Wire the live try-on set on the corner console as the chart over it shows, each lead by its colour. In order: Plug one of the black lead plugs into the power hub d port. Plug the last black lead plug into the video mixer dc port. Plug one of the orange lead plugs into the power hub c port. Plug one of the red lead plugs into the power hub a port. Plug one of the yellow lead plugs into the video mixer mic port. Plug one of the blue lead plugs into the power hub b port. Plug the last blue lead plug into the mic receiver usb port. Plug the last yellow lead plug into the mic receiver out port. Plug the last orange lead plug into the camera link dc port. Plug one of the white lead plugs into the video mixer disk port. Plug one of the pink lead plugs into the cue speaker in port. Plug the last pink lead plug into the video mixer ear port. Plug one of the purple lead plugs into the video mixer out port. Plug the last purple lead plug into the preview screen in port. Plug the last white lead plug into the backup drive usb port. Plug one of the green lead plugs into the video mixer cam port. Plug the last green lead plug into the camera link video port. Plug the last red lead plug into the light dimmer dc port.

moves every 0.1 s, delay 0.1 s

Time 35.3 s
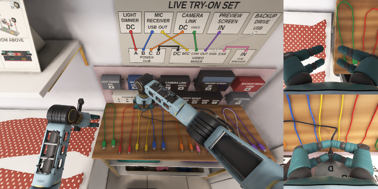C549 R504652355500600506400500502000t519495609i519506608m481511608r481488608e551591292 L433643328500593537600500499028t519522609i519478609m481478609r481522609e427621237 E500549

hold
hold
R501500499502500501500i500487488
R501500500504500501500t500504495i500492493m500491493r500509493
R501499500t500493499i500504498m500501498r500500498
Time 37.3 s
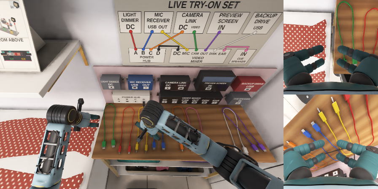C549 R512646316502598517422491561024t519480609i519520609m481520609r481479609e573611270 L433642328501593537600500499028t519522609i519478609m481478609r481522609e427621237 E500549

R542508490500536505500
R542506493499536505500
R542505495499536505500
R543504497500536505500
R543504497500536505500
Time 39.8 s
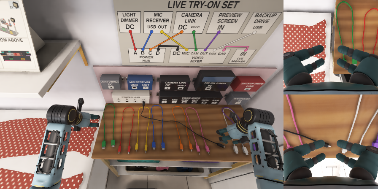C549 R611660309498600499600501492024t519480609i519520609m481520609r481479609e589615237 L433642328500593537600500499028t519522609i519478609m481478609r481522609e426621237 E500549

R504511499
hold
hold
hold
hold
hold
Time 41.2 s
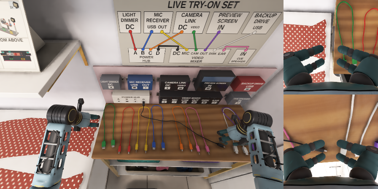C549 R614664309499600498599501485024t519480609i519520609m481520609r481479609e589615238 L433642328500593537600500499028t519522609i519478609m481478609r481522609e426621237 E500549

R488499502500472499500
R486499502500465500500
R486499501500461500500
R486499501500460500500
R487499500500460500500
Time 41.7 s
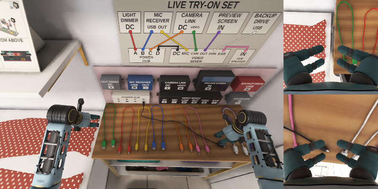C549 R609664311501600498597499523024t519480609i519520609m481520609r481479609e593613237 L433642328500593537600500499028t519522609i519478609m481478609r481522609e427621237 E500549

R488499499500460501500
R488499499500460501500
R488499498500461501500
R488499499500464500500
R490499499500470500500
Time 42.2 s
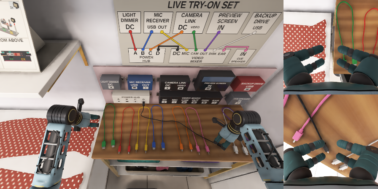C549 R605664311502600499569499572024t519480609i519520609m481520609r481479609e598610235 L433642328500593537600500499028t519522609i519478609m481478609r481522609e426621237 E500549

R493500499500481500500
hold
R498499499500497501500
R499499499
hold
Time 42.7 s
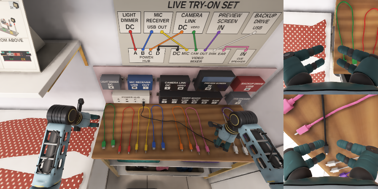C549 R602664311502600499547500588024t519480609i519520609m481520609r481479609e600608234 L433642328500593537600500499028t519522609i519478609m481478609r481522609e426621237 E500549

hold
R495505494500496500500
R491509489500493500500
R491511489
R495510493
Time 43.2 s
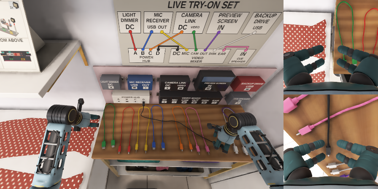C549 R600666309502600499542500591024t519480609i519520609m481520609r481479609e600608233 L433642328500593537600500499028t519522609i519478609m481478609r481522609e426621237 E500549

R498510497
R499509499
R499508500
R500507499
R500505499
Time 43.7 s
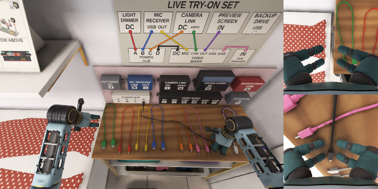C549 R599670308502600499541500591024t519480609i519520609m481520609r481479609e600609232 L433642328500593537600500499028t519522609i519478609m481478609r481522609e426621237 E500549

hold
hold
hold
R500501499t500505500i500495500m500495500r500505500
R500502499
Rt500505500i500495500r500505500
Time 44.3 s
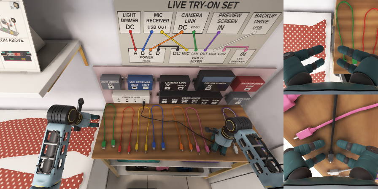C549 R600671308501600499541500591022t519481609i519519609m481520609r481480609e599609232 L433642328500593537600500499028t519522609i519478609m481478609r481522609e427621237 E500549

Rt500505500i500495500m500495500r500505500
Rm500495500r500505500
Rt500504501i500496501m500495500r500505500
R499500499t500504501i500496501m500501500r500499500
Rt500504501i500496501m500501500r500499500
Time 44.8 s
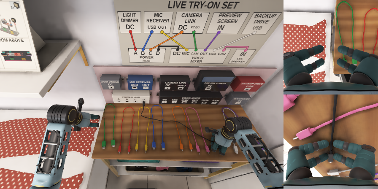C549 R600671308501600499541500591007t519489608i519512608m481513609r481487609e599609232 L433642328500593537600500499028t519522609i519478609m481478609r481522609e427621237 E500549

R500500499t500505500i500495500
R500499499t500505500i500495500
R500497499t500505500i500495500
R500495499t500501500i500499500m500499500r500501500
R500492499500499500500t500504496i500493495m500493496r500507496
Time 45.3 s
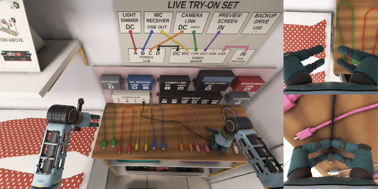C549 R600671308501600500541500591000t519494610i519508610m481514609r481486609e600609232 L433642328500593537600500499028t519522609i519478609m481478609r481522609e427621237 E500549

R499487499500498500500t500508492i500487489m500487491r500513491
R495479501500492500500t500511490i500484485m500484488r500516488
R488471503500486499500i500485487
R476468508500478499500
R464471512500473499500
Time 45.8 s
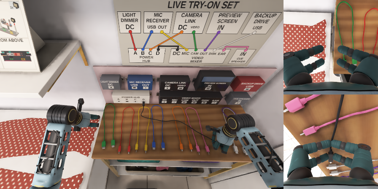C549 R598665309502600500534500594000t519495609i519507609m481511608r481489608e601608232 L433642328500593537600500499028t519522609i519478609m481478609r481522609e426621237 E500549

R455477513500468500500
R451482513500466500500
R450486510500465500500
R450489508500465500500
R451491507500465500500
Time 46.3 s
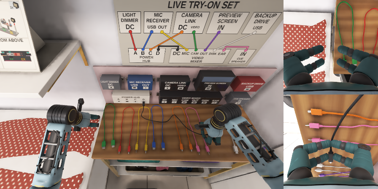C549 R581655314503600501491499600000t519495609i519507609m481511608r481489608e602607240 L433642328500593537600500499028t519522609i519478609m481478609r481522609e427621237 E500549

R451492506500464500500
R452494506500464500500
R452495507500464500500
R454495508500464500500
R454496510500464500500
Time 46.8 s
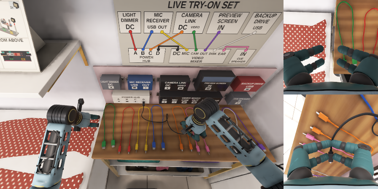C549 R561652317503600502443500582000t519495609i519507609m481511608r481489608e598608251 L433642328500593537600500499028t519522609i519478609m481478609r481522609e427621237 E500549

R455496513500464500500
R456497518501464500500t500509492
R460498525501465501500
R465498532501466501500
R473499541501467501500
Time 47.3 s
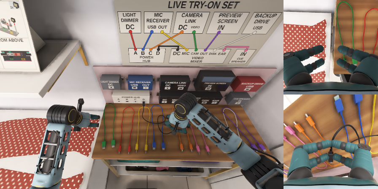C549 R543651324503600504410501543000t519495609i519507609m481511608r481489608e590607264 L433642328500593537600500499028t519522609i519478609m481478609r481522609e427621237 E500549

R481500546501470500500
R489500546501476500500
R495500541501483500500
R499500531
R500500521
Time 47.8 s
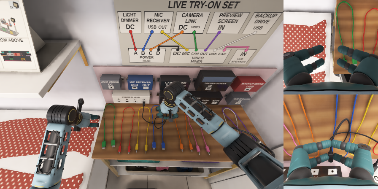C549 R535652342501600504400501504000t519495608i519507609m481511608r481489608e580602278 L433642327500593537600500499028t519522609i519478609m481478609r481522609e427621236 E500549

hold
R501499505
hold
hold
hold
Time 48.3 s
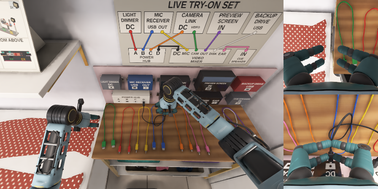C549 R535652348501600505400500501000t519495608i519507609m481511608r481489608e578600282 L433642327500593537600500499028t519522609i519478609m481478609r481522609e427621237 E500549

hold
hold
R501500498
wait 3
R500500502
R500500505501499501500
R500500507502499501500
R500500508
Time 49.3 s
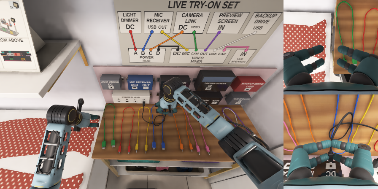C549 R535652349500600505400500500000t519495608i519507609m481511608r481489608e577600282 L433642327500593537600500499028t519522609i519478609m481478609r481522609e427621237 E500549

R500499507
R500499506
R500499506
R500499506
R501499506
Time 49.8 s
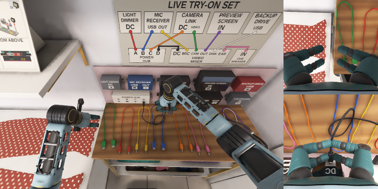C549 R535652352500600506400500500000t519495608i519507609m481511608r481489608e576599283 L433642327500593537600500499028t519522609i519478609m481478609r481522609e427621237 E500549

R500499505
R500500505
hold
hold
hold
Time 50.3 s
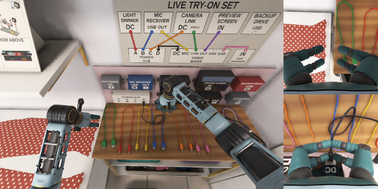C549 R535652354500600507400500500000t519495608i519507609m481511608r481489608e575598285 L433642328500593537600500499028t519522609i519478609m481478609r481522609e427621238 E500549

R501500504
R501500507
R500500509
R500500510
R500501509
hold
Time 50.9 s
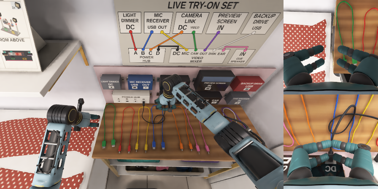C549 R535652356500600507400500500000t519495608i519507608m481511608r481489608e574597286 L433642328500593537600500499028t519522609i519478609m481478609r481522609e427621238 E500549

R501501506500500500500
hold
R500500503
R500499499
R500499497
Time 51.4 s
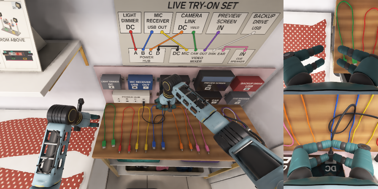C549 R535652356500600508400500500000t519495608i519507608m481511608r481489608e574597287 L433642328500593538600500499028t519522609i519478609m481478609r481522609e427621238 E500549

R500500496
R500500496
hold
hold
R500499497
